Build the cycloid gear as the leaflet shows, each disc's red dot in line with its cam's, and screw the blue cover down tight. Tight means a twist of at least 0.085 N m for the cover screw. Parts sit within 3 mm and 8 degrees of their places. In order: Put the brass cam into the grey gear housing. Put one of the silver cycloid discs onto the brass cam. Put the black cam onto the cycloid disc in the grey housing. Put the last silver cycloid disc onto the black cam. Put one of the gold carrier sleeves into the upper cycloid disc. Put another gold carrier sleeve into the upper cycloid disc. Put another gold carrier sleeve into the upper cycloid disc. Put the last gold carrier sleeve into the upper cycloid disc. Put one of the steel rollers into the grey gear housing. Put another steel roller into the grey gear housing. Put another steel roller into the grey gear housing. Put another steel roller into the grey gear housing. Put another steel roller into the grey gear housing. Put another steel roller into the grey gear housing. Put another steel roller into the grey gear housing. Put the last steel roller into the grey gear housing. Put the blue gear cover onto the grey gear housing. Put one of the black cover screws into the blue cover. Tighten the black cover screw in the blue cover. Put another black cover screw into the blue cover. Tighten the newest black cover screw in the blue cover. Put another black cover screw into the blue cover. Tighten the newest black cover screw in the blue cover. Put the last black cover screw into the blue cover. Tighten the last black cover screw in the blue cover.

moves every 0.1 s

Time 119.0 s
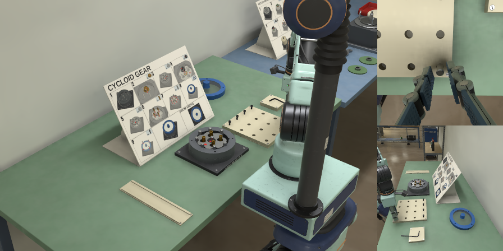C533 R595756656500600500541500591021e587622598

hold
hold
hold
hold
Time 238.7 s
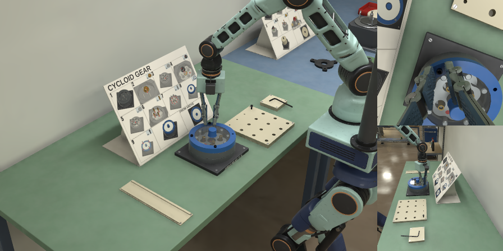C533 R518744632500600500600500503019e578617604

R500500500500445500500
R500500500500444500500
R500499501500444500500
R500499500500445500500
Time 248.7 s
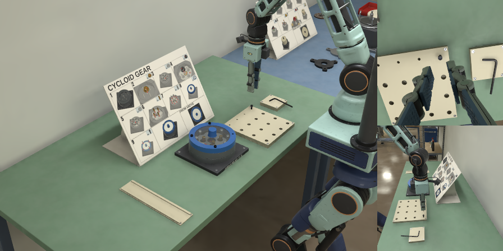C533 R562740684500600500554500584025e596609630

R500535499
R500534500500500500500
R500528500
R501521500
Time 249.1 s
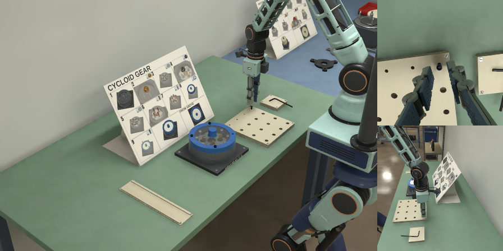C533 R562754684500600500554500584025e589615637

R500512499
R500504500
hold
hold
R500500500500500500475
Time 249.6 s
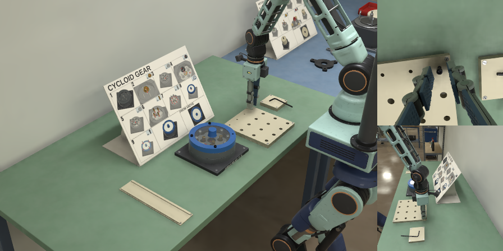C533 R562757683500600500554500584025e587616638

hold
hold
hold
hold
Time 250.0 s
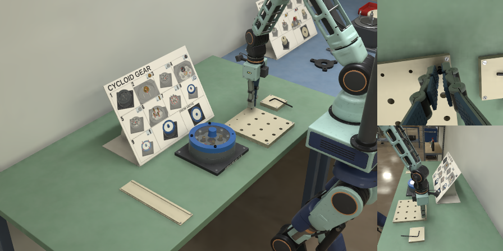C533 R562757683500600500554500584009e587616638

hold
R500495500
R500486500
R500472500
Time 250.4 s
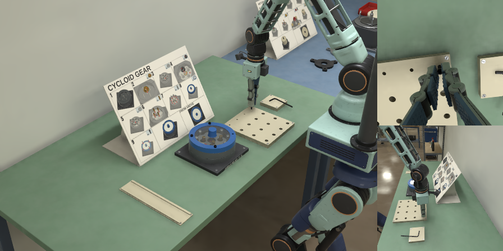C533 R562754683500600500554500584008e589615637

R500458500
R498454496500495500500
R496461490500486499500
R492474481500473499500
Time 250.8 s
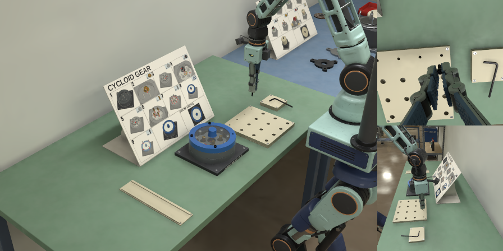C533 R562737681500600500546500589008e598607628

R488489471500460499500e510492486
R487500466500452500500e506495489
R486503464499450500500
R487503463499450500500
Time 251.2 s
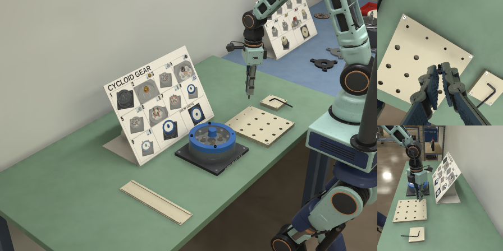C533 R556734668500600501481499598008e602604624

R487502464500451500500
R486502463500450500500
R487502463499450500500
R487503464499450500500
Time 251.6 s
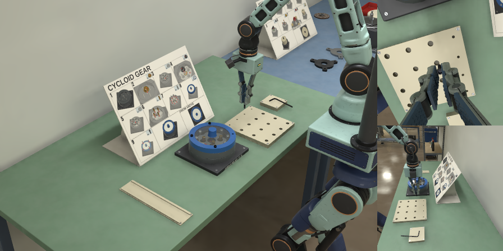C533 R551735652500600501419500558008e604603621

R487502465499451500500
R486502464499451500500
R487502464500451500500
R487503464500451500500
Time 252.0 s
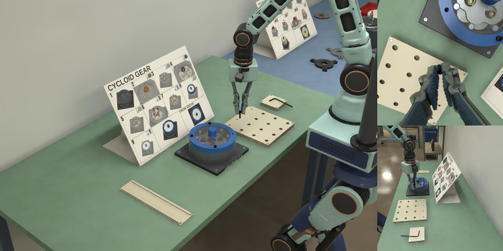C533 R545736636500600501401500487008e603603620

R487503464499451500500
R487502466499453500500e493503496
R489501469499457500500
R491501474500465500500
